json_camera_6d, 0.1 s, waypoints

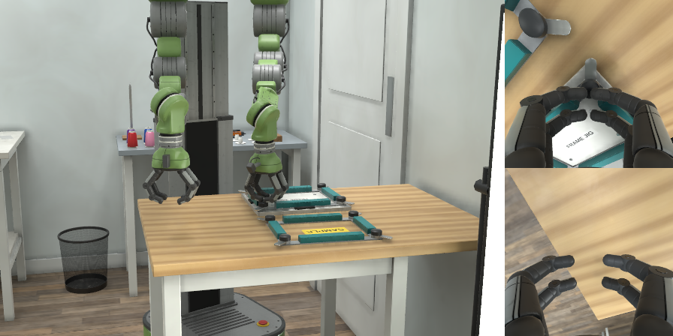R -208 90 1683, 0 98 20, 99 3 -15, 37, tips 18 -26 130, 18 26 131, -18 26 131, -18 -26 130. L 42 98 1870, 5 96 26, -85 -10 52, 3, tips 18 9 128, 18 -10 128, -18 -10 130, -18 10 130. Base. Camera 509, 0 -98 -20
{"right": {"position": [-0.208, 0.090, 1.683], "rotation": [0.152, -0.202, 0.968, 0.988, 0.030, -0.149], "gripper": 0.037, "thumb": [0.018, -0.026, 0.130], "index": [0.018, 0.026, 0.131], "middle": [-0.018, 0.026, 0.131], "ring": [-0.018, -0.026, 0.130]}, "left": {"position": [0.042, 0.098, 1.870], "rotation": [-0.530, 0.245, -0.812, -0.847, -0.099, 0.522], "gripper": 0.003, "thumb": [0.018, 0.009, 0.128], "index": [0.018, -0.010, 0.128], "middle": [-0.018, -0.010, 0.130], "ring": [-0.018, 0.010, 0.130]}, "base": [0.000, 0.000, 0.000]}

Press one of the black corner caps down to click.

{"right": {"position": [-0.207, 0.092, 1.681], "rotation": [0.137, -0.203, 0.970, 0.991, 0.026, -0.134], "gripper": 0.038, "thumb": [0.018, -0.026, 0.130], "index": [0.018, 0.026, 0.131], "middle": [-0.018, 0.026, 0.131], "ring": [-0.018, -0.025, 0.130]}, "left": {"position": [0.042, 0.107, 1.874], "rotation": [-0.528, 0.262, -0.808, -0.847, -0.102, 0.521], "gripper": 0.000, "thumb": [0.018, 0.006, 0.128], "index": [0.018, -0.004, 0.126], "middle": [-0.018, -0.002, 0.125], "ring": [-0.018, 0.002, 0.125]}, "base": [0.000, 0.000, 0.000]}
